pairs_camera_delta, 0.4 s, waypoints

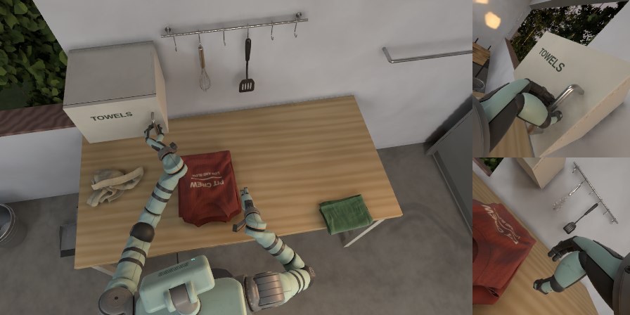R 36 185 1436, -7 5 100, -13 -99 4, 50, tips 13 8 104, 18 71 105, 3 71 105. L -325 -126 1329, 3 -89 46, 100 3 -1, 12, tips 13 -29 103, 18 -52 104, 4 -55 105. Base. Camera 2335, 0 -46 -89

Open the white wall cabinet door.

R: position x=-1 y=+0 z=+0 grip=-1 thumb thumb_x=+0 thumb_y=+0 thumb_z=+0 index index_x=+0 index_y=+0 index_z=+0 middle middle_x=+0 middle_y=+1 middle_z=+0 | L: rotation rx=-0.5 ry=-0.2 rz=+0.4 grip=-12 thumb thumb_x=+2 thumb_y=-24 thumb_z=-10 index index_x=-1 index_y=+16 index_z=-6 middle middle_x=+0 middle_y=+9 middle_z=-3 | base forward=+0 left=+0 turn_left=+0.0
